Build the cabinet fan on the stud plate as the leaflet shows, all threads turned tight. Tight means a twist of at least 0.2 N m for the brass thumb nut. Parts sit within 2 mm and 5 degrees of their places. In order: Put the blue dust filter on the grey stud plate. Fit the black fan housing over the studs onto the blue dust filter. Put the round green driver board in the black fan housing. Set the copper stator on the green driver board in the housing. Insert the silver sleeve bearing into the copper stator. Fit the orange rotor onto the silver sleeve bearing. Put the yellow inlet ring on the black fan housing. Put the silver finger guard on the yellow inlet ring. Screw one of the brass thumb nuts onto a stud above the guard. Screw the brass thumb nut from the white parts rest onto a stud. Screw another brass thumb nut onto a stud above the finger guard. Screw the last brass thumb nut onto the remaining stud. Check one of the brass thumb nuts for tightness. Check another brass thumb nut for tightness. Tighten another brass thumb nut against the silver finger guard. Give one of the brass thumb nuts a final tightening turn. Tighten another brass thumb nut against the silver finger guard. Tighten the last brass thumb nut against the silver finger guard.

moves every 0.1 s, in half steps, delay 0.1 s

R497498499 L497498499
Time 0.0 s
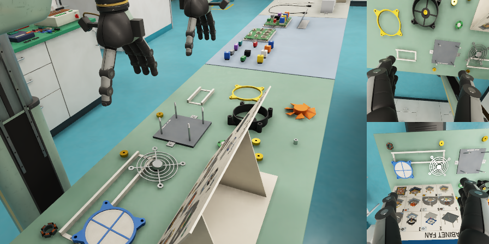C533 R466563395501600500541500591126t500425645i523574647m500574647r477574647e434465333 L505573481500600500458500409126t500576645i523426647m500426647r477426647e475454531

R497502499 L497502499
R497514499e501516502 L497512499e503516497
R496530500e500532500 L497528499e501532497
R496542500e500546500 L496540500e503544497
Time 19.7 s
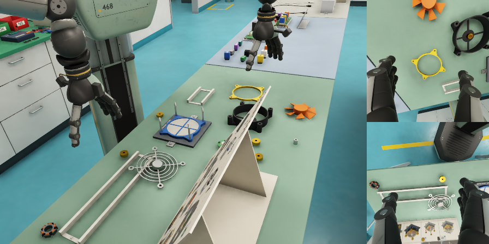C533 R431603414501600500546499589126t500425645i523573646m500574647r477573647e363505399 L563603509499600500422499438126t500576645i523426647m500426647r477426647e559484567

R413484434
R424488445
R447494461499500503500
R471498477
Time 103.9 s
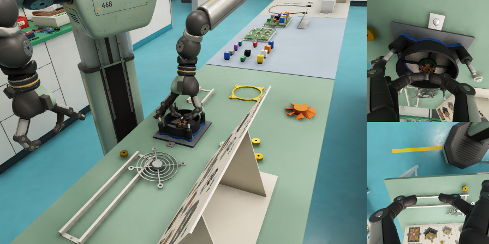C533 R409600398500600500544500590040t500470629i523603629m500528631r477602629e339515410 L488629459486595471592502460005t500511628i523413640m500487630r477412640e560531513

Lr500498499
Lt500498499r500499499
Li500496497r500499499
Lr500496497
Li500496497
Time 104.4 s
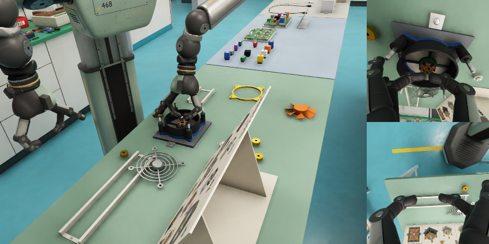C533 R409600398500600500544500590040t500470629i523603629m500528631r477602629e339515410 L488629459486595471592502460005t500511628i523409638m500487630r477410639e560531513

Li500496497r500496497
Li500496497r500496497
Li500496497r500496497
Li500496497r500496497
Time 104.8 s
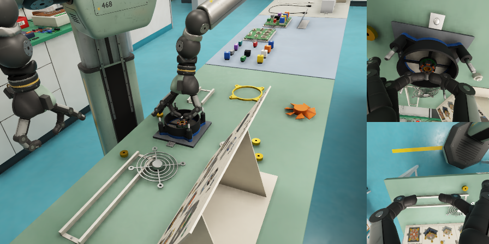C533 R409600398500600500544500590040t500470629i523603629m500528631r477602629e339515410 L488629459486595471592502460005t500510628i523404634m500487630r477405635e560531513

hold
hold
hold
L501484502
L501468502
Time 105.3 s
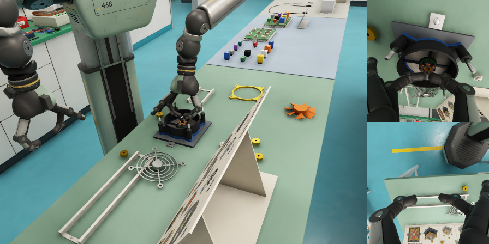C533 R409600398500600500544500590040t500470629i523603629m500528631r477602629e339515410 L488629459486595471592502460005t500510628i523401632m500487630r477402633e560531513

L499456503
L501454502e504462499
L503452501500494506500e509466511
L509454501502484514500e516476530
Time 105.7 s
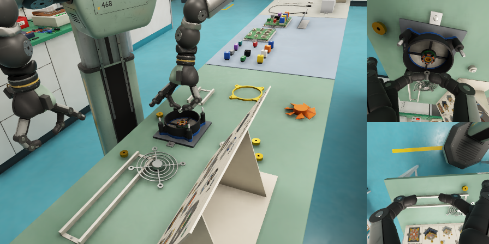C533 R408600398500600500544500590040t500470629i523603629m500528631r477602629e339514410 L488619459485595471592502460005t500510628i523401632m500487630r477402633e560525513

L521470498504470526500
L531484496508456536500
L533498497511452543500
L533500497514452544500
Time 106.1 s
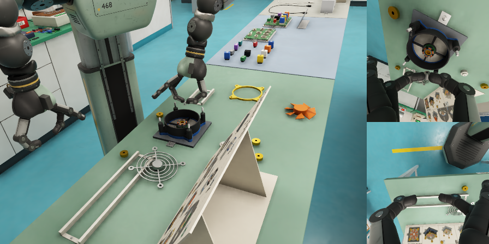C533 R409600398500600500544500590040t500470629i523603629m500528631r477602629e339515410 L493614458473592470596523485005t500510628i523401632m500487630r477402633e565523525

L533500497515452543500
L531500496518452545500
L531502496520456544500e505518545
L531500496522456543500
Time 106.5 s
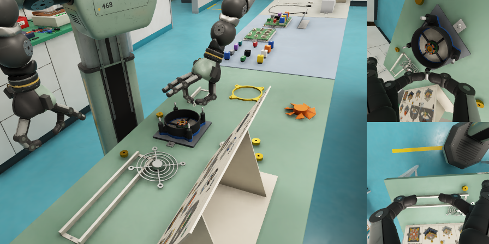C533 R409600398500600500544500590040t500470629i523603629m500528631r477602629e339515410 L499614457455584469582553524005t500510628i523401632m500487630r477402633e569530540

L533500495526458543500
L532502498529460544500
L532502498529462544500
L531500496531462544500
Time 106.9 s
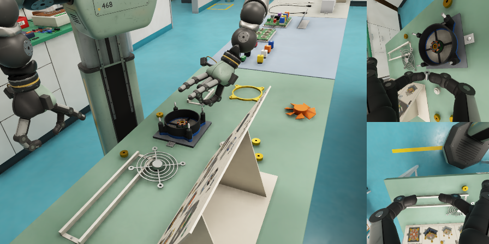C533 R409600398500600500544500590040t500470629i523603629m500528631r477602629e339515410 L505614455439573469549566558005t500510628i523401632m500487630r477402633e569534547

L529500497532464543500
L529502497536466546500
L529502497538470545500
L529502497540472544500
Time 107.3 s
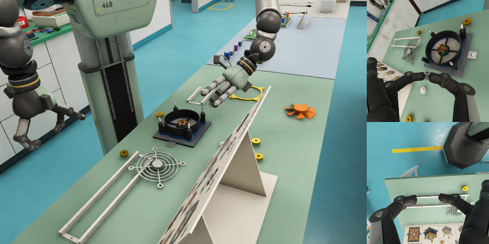C533 R409600398500600500544500590040t500470629i523603629m500528631r477602629e339515410 L511615454425559468509556582005t500510628i523401632m500487630r477402633e568539550

L528504495541474544500e494522479
L529508497539476543500e493524477
L523524497533482534500
L515540500524488523500
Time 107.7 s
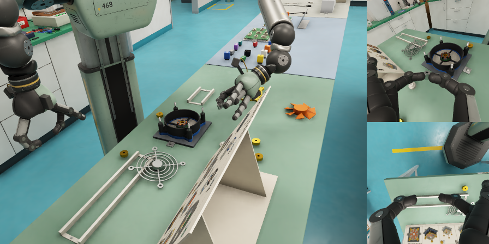C533 R409600398500600500544500590040t500470629i523603629m500528631r477602629e339515410 L517616452415543469479526594005t500510628i523401632m500487630r477402633e567545546

L507546501513494512500
L503546501504498505500
L499544503
L499544503
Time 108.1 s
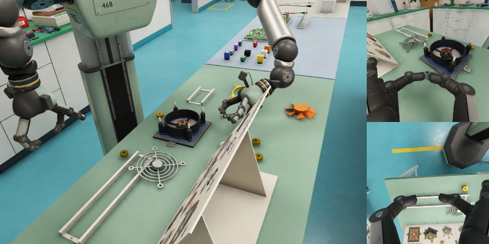C533 R409600398500600500544500590040t500470629i523603629m500528631r477602629e339515410 L519626452413538469473515595005t500510628i523401632m500487630r477402633e564551541

L499546503
L499542503
L501532502
L499524503
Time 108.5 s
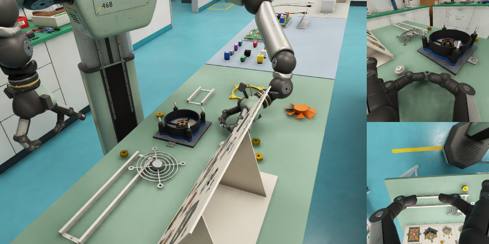C533 R409600398500600500544500590040t500470629i523603629m500528631r477602629e339515410 L519635452413538469473516595005t500510628i523401632m500487630r477402633e562556537

L499516503
L499510503
hold
Li500498498r500496497
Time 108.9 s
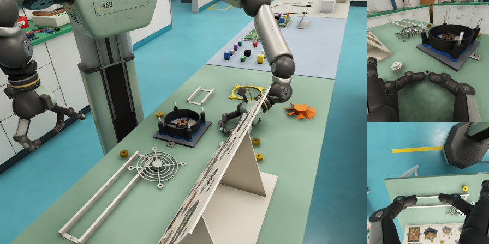C533 R409600398500600500544500590040t500470629i523603629m500528631r477602629e339515410 L519638452413538469473516595005t500510628i523401632m500487630r477401632e561558535

hold
hold
Lt500499500i500500501m500501500
Lt500500499i500501501m500501500r500503502
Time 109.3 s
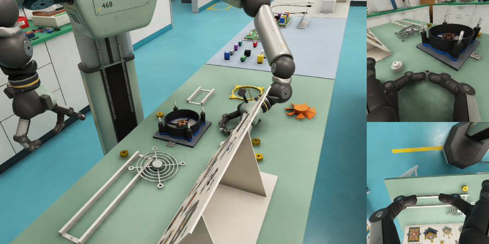C533 R409600398500600500544500590040t500470629i523603629m500528631r477602629e339515410 L519639452413538469473516595005t500510628i523399630m500487630r477398629e560558535

Lt500501500m500499500
Lr500502502
Lt500502500m500498500
Lt500502500m500498500
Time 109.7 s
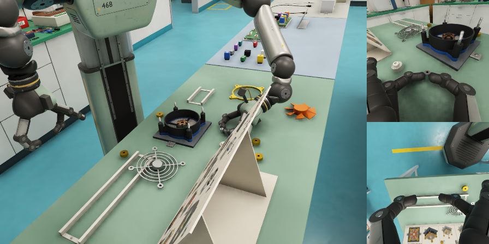C533 R409600398500600500544500590040t500470629i523603629m500528631r477602629e339515410 L519639452413538469473516595006t500511628i523400631m500487630r477399630e561558535

Lt500506500m500495500r500501501
Lt500511500i500499499m500492500r500499499
Lt500511501i500498499m500491500
Lt500509501i500498498m500495500
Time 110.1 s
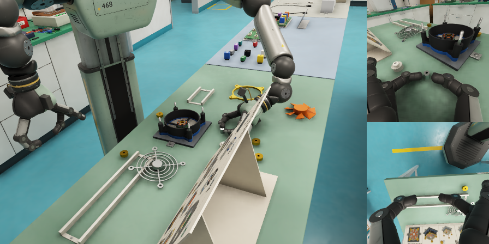C533 R409600398500600500544500590040t500470629i523603629m500528631r477602629e339515410 L519639452413538469473516595019t500518628i523400631m500481630r477399630e561558535

Lt500507501r500497497
Lt500506501r500496496
Lt500505501i500499499
Li500499500
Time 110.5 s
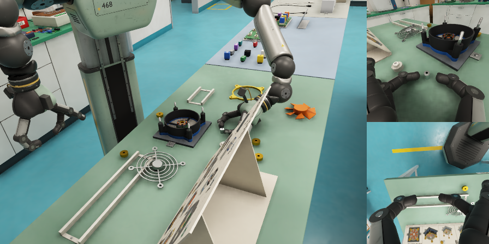C533 R409600398500600500544500590040t500470629i523603629m500528631r477602629e339515410 L519638452413538469473516595030t500525629i523398629m500477630r477398630e561558535

Li500500501
Li500500501r500497496
hold
Lt500500501r500498497
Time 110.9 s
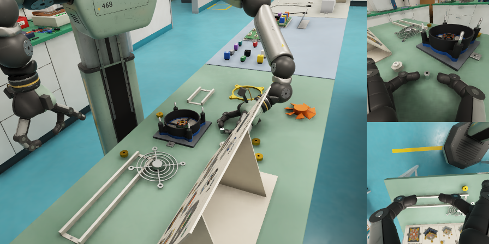C533 R409600398500600500544500590040t500470629i523603629m500528631r477602629e339515410 L519638452413539469473515595032t500527629i523398630m500477630r477398630e561558535

Li500499499r500502501
R509500507t500504500m500497500 L499488503t500499500i500498498r500502501
R526502516t500505500m500495500 L499468503r500502501
R550506527t500505500m500495500 L501440502r500497497
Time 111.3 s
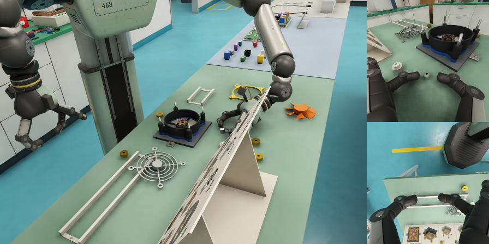C533 R410601398500600500544500590038t500471629i523603629m500527631r477602629e340514410 L519637452413539469473515595031t500526630i523399631m500477630r477403634e561557535

R575512541t500504500m500495500 L505410507499500498500t500498499r500493494
R593514549500498500500m500496500 L513400523502502488500r500493494e529436551
R599514553t500502500 L524406544503502480500t500499500e530422563
R599514553t500503500 L532428563503504471500
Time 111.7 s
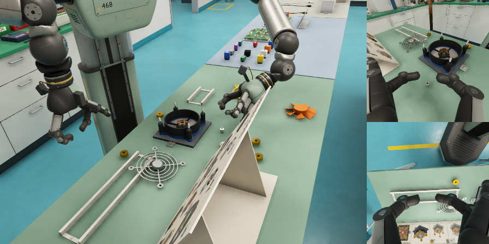C533 R427603406499600500543501590028t500476629i523603629m500521631r477602629e356509401 L521619455415544470475516595030t500525629i523399631m500477630r477400632e566548544

R598516551t500500499i500499501m500497499e630484474 L538452573505506465500r500497497
R596516550i500500501m500499500e625486484 L539472575507506465500
R597516549t500500499m500499500 L541476574507506463500
R598514551t500502500m500501500 L540480577507508463500r500497497
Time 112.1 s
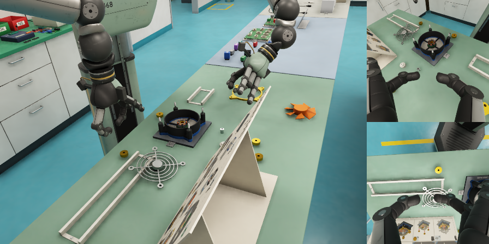C533 R449607417499600500543501590025t500476629i523603629m500519630r477602629e383505395 L530610471429566474482519597030t500525629i523399631m500477630r477400631e569534559

R596514550499498498500 L539480575509508464500
R596516550i500501499m500501500 L538480573509508464500
R595516548i500502498e612510526 L538480573509508464500
R595514548 L538480573509510464500
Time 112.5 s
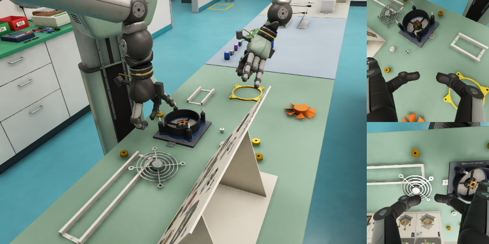C533 R471611428499600500542501591024t500478629i523601631m500520630r477602629e410507396 L541607487449584481493518598030t500525629i523399631m500477630r477400631e568526572

R595514548 L536480574512510465500
R597516549500498500500 L536480574512508465500
R597516549 L536482574512508465500
R584514544e578516548 L533484566511508468500
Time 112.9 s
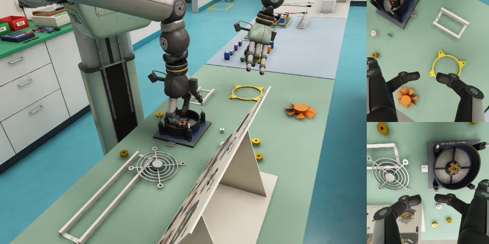C533 R492614438499600500541501591024t500478629i523601631m500520630r477602629e433510404 L550603503472595490503512599030t500525629i523399631m500477630r477400631e565522582

R568510535e560512542 L526486554509508475500
R555508530e551510540 L519488542509506479500e493480514
R554510528 L517490536507506480500e491472510
R564520530499498498500 L516494534508506482500e494474511
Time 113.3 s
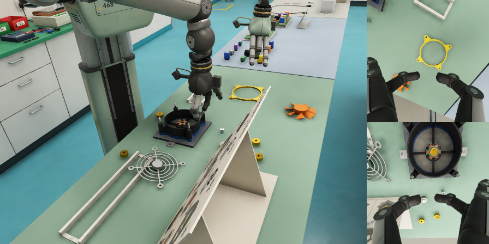C533 R508617446499600500541501591024t500478629i523601631m500520630r477602629e448513414 L558601514491599496510505599030t500525629i523399631m500477630r477400631e562520589

R571530536 L513500533507504484500e493478509
R547538526 L507500519
R519538510 L500498506501500497500
R501524502
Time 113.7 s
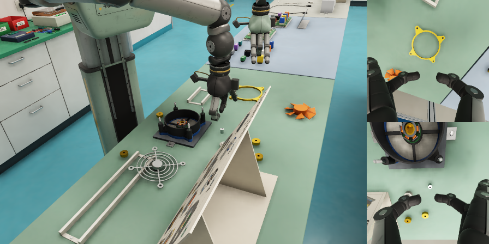C533 R520624452499600499541501591024t500478629i523601631m500520630r477602629e459519426 L561601520499600499512501599030t500525629i523399631m500477630r477400631e561516592

R496506500
hold
hold
R498498501
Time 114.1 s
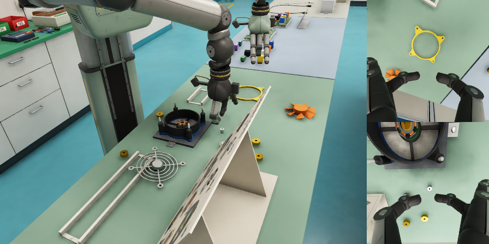C533 R520626452499600499541501591024t500478629i523601631m500520630r477602629e460521426 L561600520500600500512500599030t500525629i523399631m500477630r477400631e561516592

hold
R497498497
R495500498 L495498498
R495500498
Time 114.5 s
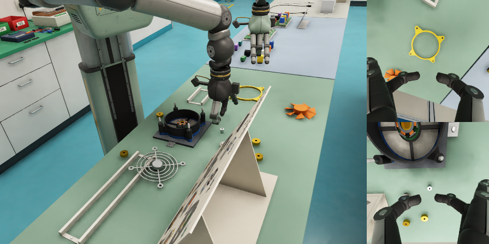C533 R520626452499600499541501591024t500478629i523601631m500520630r477602629e460521426 L561600520500600500512500599030t500525629i523399631m500477630r477400631e561516592

hold
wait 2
Lt500501502i500499499m500498502
Lt500511510i500505504m500487511
Lt500529517i500516511m500469517
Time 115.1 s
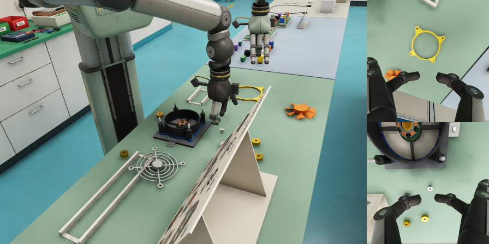C533 R520627451499600499541501591024t500478629i523601631m500520630r477602629e460521426 L561601520500600500512500599030t500525630i523399631m500477631r477400631e561516591

Lt500543514i500519512m500461514
Lt500539507i500515508m500466506
hold
Lt500513498i500500499m500488499
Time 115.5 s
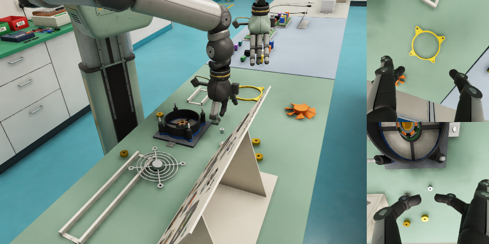C533 R520627451499600499541501591024t500478629i523601631m500520630r477602629e460521426 L561601520500600500512500599107t500563647i523421646m500438648r477400631e561516591

Lm500494499
hold
R501506502 Lt500497499i500503498m500504499r500498498
R507522506501500497500 Lt500493500i500507498m500508500
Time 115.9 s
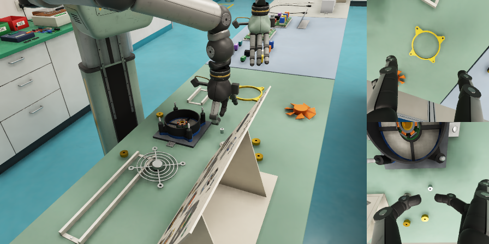C533 R520627451499600499541501591024t500478629i523601631m500520630r477602629e460521426 L561601520500600500512500599126t500575645i523426648m500426647r477400631e561516591

R510534509 Lt500491500i500510498m500510500
R507538506 Lt500490500i500507498m500510500r500497497
R501536504 Lt500491500i500507499m500510500
R498528501 Lt500492499i500509499m500510499
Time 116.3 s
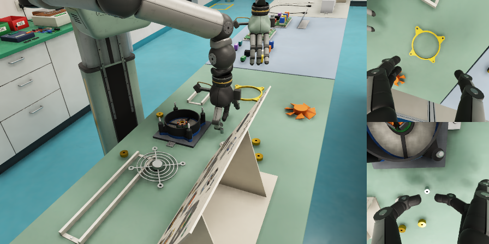C533 R522633453500600500541500591024t500478629i523601631m500520630r477602629e461526428 L561601520500600500512500599111t500566646i523436647m500437647r477401632e561516591

R496518501 Lt500494500i500510500m500511500
R498506501 Lt500494499i500511500m500511500
Lt500493499i500511500m500511500
Lt500492500i500511500m500511500
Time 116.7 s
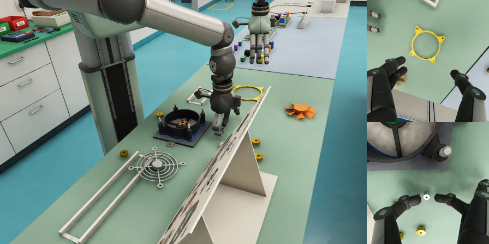C533 R522638453500600500541500591024t500478629i523601631m500520630r477602629e462529429 L561600520500600500512500599090t500558645i523448647m500450647r477401632e561516591

Lt500492500i500511500m500511500
Lt500491500i500505500m500505500
Lt500491500i500505500m500504500
Lt500490500i500504500m500502500
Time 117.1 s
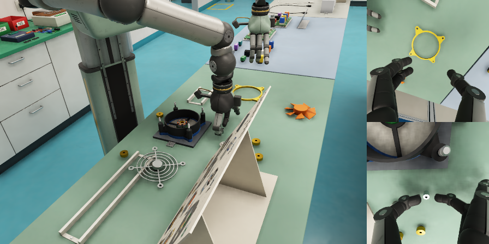C533 R523638453500600500541500591024t500478629i523601631m500520630r477602629e462529429 L561601520500600500512500599070t500550645i523460647m500462647r477401632e561516591

Lt500491500i500504500
Lt500499500i500504500m500504500r500497497
Rt500502500i500502498m500498500 Lt500500499i500501500m500501500
Rt500505500m500495500 Lt500498500r500496497
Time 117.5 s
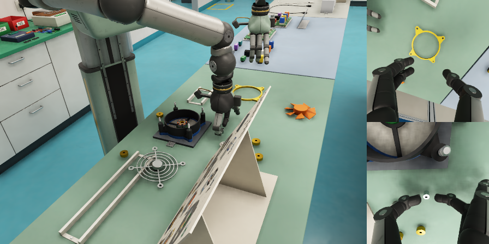C533 R523638453500600500541500591024t500478629i523601631m500520630r477602629e462529429 L561601520500600500512500599059t500541645i523464647m500465647r477401633e561516591

Li500502500m500501500
Rt500504500m500495500 Lt500499500i500500499m500499500
Rt500503500m500495500 Lt500497500i500500499
Rt500503500m500495500 Lt500498500i500499500
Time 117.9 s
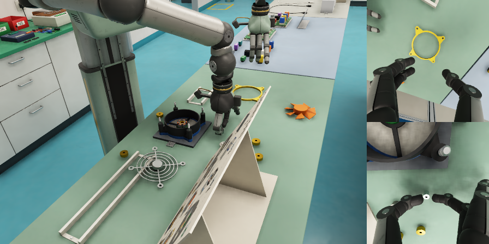C533 R523638453500600500541500591014t500483629i523600631m500515630r477602629e462529429 L561601520500600500512500599057t500540645i523465646m500465647r477398630e561516591

Rt500503500m500495500
Rt500504500m500495500
Rt500504500m500495500
Rt500500499m500499500
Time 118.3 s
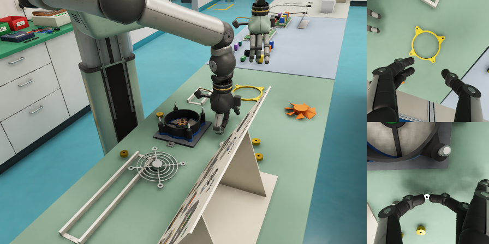C533 R523638453500600500541500591006t500486629i523600631m500510631r477602629e462529429 L561601520500600500512500599056t500538645i523464646m500464647r477397629e561516591

Rt500502498i500501499m500495497r500498502
Ri500499501r500496503
Rt500504498i500498501m500494497r500495504
Ri500498502r500495504
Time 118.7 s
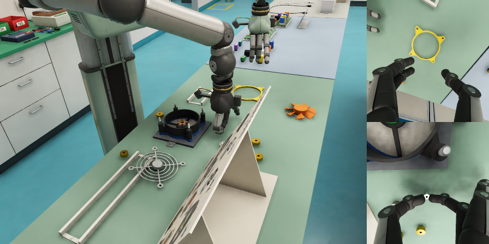C533 R523638453500600500541500591006t500486629i523599632m500509630r477599632e462529429 L561601520500600500512500599056t500538645i523464646m500464647r477397629e561516591

Ri500498502m500493496r500496503
Rt500505498i500494504m500492496r500495504
Rt500506497i500496503m500491495r500494504
R496496501m500490495r500494504
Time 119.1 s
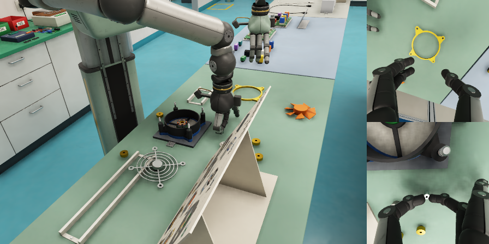C533 R523638453500600500541500591005t500486629i523594637m500509631r477594636e462529429 L561601520500600500512500599056t500538645i523464646m500464647r477397629e561516591

R496486501i500501499m500489494r500494504
R496468500t500507496i500501499m500489493r500494504
R487442501500502500500t500508496i500501499m500488493r500494504e495460487
R469428504t500509495i500501499m500487492r500493504e482448473
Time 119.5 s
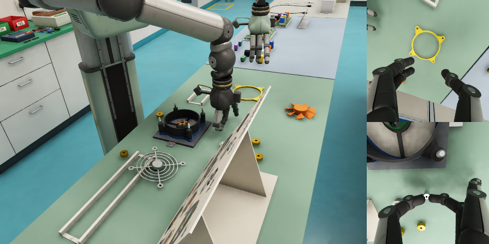C533 R522633453500600500541500591005t500486629i523589640m500509631r477587640e461527428 L561601520500600500512500599056t500538645i523464646m500464647r477397629e561516591

R437436510500504500500e465454456
R411450514500506500500i500502499r500496502
R401458516500506500500r500496502 L497496499
R402462518500506500500
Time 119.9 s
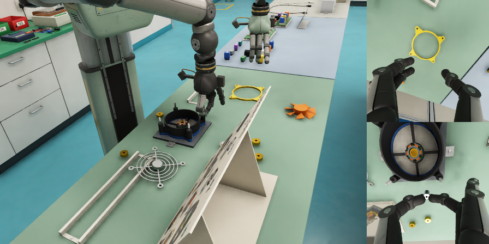C533 R508620455501600500544500590005t500486629i523587642m500509631r477581644e454517419 L561600520500600500512500599056t500538645i523464646m500464647r477397629e561515591

R407466516500506500500
R422478514501506502500
R454512510
R484538504
